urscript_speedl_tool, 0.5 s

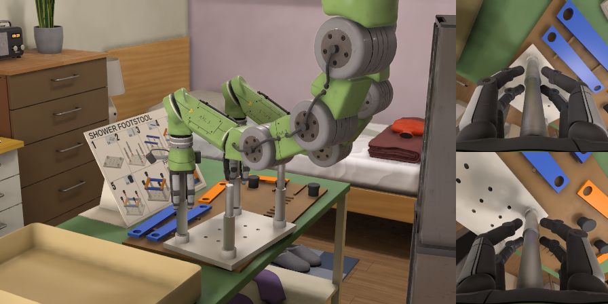R 28 606 1768, 0 100 -1, -23 0 97, 27, tips 18 -22 146, 18 21 146, -18 21 146, -18 -21 146. L -114 603 1569, 0 100 0, -18 0 98, 27, tips 18 22 146, 18 -21 146, -18 -21 146, -18 21 147. Base. Camera 741, 0 29 96, 100 -1 0

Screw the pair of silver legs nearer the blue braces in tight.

speedl(in_tool([-0.002, 0.000, -0.008, -0.01, -0.01, -1.59]), a=5) # right
rq_move(191) # right
set_thumb([0.001, 0.004, 0.000]) # right
set_index([0.000, -0.003, 0.000]) # right
set_middle([0.000, 0.000, 0.000]) # right
set_ring([0.000, 0.007, 0.001]) # right
speedl(in_tool([-0.001, -0.001, -0.006, -0.01, 0.00, -1.58]), a=5) # left
rq_move(191) # left
set_thumb([0.000, -0.004, 0.000]) # left
set_index([0.000, 0.007, 0.000]) # left
set_middle([0.000, 0.005, 0.001]) # left
set_ring([0.000, -0.005, 0.001]) # left
set_base([0.000, 0.000, 0.000])
